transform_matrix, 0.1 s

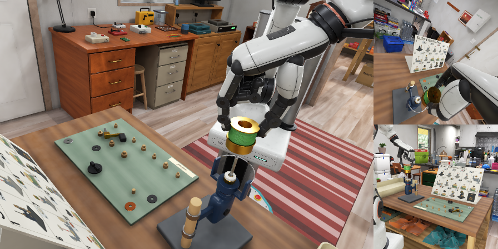R 592 51 284, 0 0 -100, 35 -94 0, 26, tips 21 34 176, 21 98 178, 9 64 89, -14 61 79, -31 59 72. Base. Camera 1015 96 520, -79 -30 -53, -43 89 15
matrix: 0.937 0.350 -0.003 0.592 0.350 -0.937 0.004 0.051 -0.001 -0.005 -1.000 0.284; gripper: 0.026; thumb: 0.021 0.034 0.176; index: 0.021 0.098 0.178; middle: 0.009 0.064 0.089; ring: -0.014 0.061 0.079; little: -0.031 0.059 0.072
base: 0.000 0.000 0.000

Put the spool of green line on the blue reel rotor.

matrix: 0.937 0.350 -0.004 0.600 0.350 -0.937 -0.007 0.054 -0.006 0.005 -1.000 0.277; gripper: 0.010; thumb: 0.022 0.043 0.175; index: 0.023 0.087 0.176; middle: 0.009 0.063 0.090; little: -0.030 0.059 0.072
